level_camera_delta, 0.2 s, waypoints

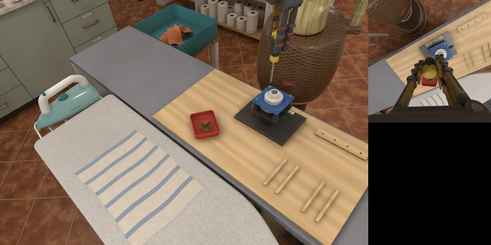R 225 454 688, 1 100 0, 33 0 -95, 31. Camera 747, -9 75 66, 99 12 0

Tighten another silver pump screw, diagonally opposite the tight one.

R499500501499437500491
